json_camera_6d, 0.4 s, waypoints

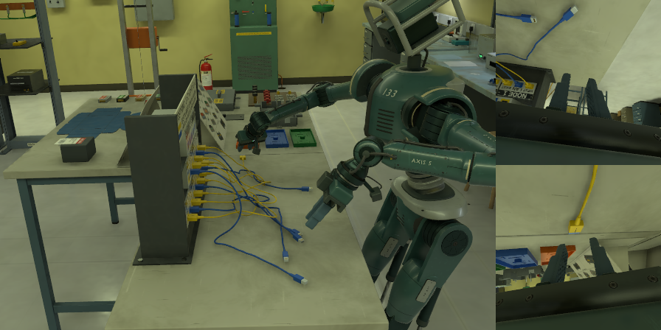R -12 -70 2081, -27 43 86, -91 18 -38, 35. L 148 126 1187, -56 75 37, -13 36 -92, 25. Base. Camera 1615, -3 -93 -37
{"right": {"position": [-0.012, -0.070, 2.081], "rotation": [0.322, 0.883, -0.342, -0.907, 0.184, -0.378], "gripper": 0.035}, "left": {"position": [0.148, 0.126, 1.187], "rotation": [0.822, 0.559, 0.108, -0.125, 0.362, -0.924], "gripper": 0.025}, "base": [0.000, 0.000, 0.000]}

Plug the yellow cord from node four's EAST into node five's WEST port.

{"right": {"position": [-0.021, -0.063, 2.076], "rotation": [0.064, 0.917, -0.395, -0.998, 0.055, -0.033], "gripper": 0.035}, "left": {"position": [0.147, 0.127, 1.187], "rotation": [0.822, 0.559, 0.108, -0.125, 0.363, -0.923], "gripper": 0.025}, "base": [0.000, 0.000, 0.000]}
